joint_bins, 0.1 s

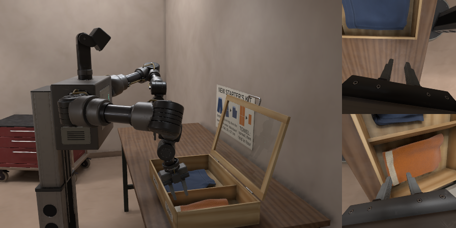R joints 94 31 -119 124 -62 -27 -105, 463 -201 119, 27 6 -96, 94 21 28, 40. L joints 110 52 -120 140 -72 -2 86, 360 323 203, 0 0 -100, -100 -2 0, 31. Torso joints 802. Base. Camera 415 -1374 717, 1 98 -22, 100 -1 -1

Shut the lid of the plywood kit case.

139 127 129 133 126 134 135 92 129 128 128 128 128 129 128 72 127 128 128 128
